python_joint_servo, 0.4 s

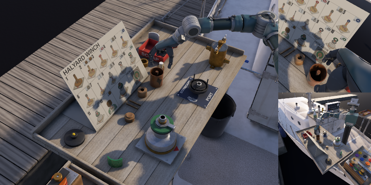R joints 108 86 -108 97 85 -51 34, 542 -429 123, 7 26 -96, 96 -26 0, 64, tips 15 7 125, 24 86 126, 6 86 125, -10 40 66, -22 39 60. Torso joints 658. Base. Camera 584 729 1094, 3 -70 -71, -100 -6 1
arm.servo_j([1.888, 1.498, -1.877, 1.696, 1.492, -0.888, 0.586])
arm.gripper.move(0.064)
arm.move_thumb(0.015, 0.007, 0.125)
arm.move_index(0.024, 0.086, 0.126)
arm.move_middle(0.006, 0.086, 0.125)
arm.move_ring(-0.010, 0.040, 0.066)
arm.move_little(-0.022, 0.039, 0.060)
torso.move(0.658)
base.move(0.000, 0.000, 0.000)

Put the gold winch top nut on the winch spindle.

arm.servo_j([1.924, 1.396, -2.034, 1.433, 1.452, -0.825, 0.499])
arm.move_little(-0.021, 0.039, 0.059)
torso.move(0.659)
